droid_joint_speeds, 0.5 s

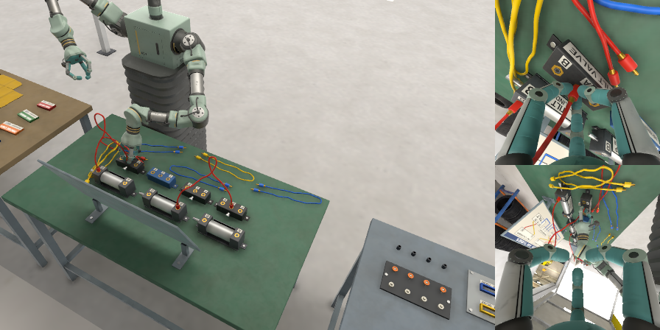R joints -26 141 15 135 -128 -10 150, 416 -124 351, 33 70 -64, -91 42 0, 28, tips 0 -22 133, 19 11 133, -19 11 132. L joints 54 35 -70 106 75 -99 80, 526 145 52, 35 -7 -93, -90 26 -36, 9, tips 0 9 142, 13 -9 146, -10 -8 146. Torso joints 436. Base. Camera 1342 1115 1234, -64 -28 -71, -45 89 6

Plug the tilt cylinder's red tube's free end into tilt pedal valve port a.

[0.01, -0.01, 0.00, 0.02, 0.00, 0.01, -0.01, 0.80, 0.000, 0.000, 0.000, 0.000, 0.000, 0.000, 0.000, 0.000, 0.000, 0.06, 0.02, 0.00, 0.08, 0.09, -0.08, 0.08, 0.94, 0.000, 0.041, 0.024, 0.065, -0.042, 0.054, -0.066, -0.042, 0.056, 0.000, 0.000, 0.000, 0.000]
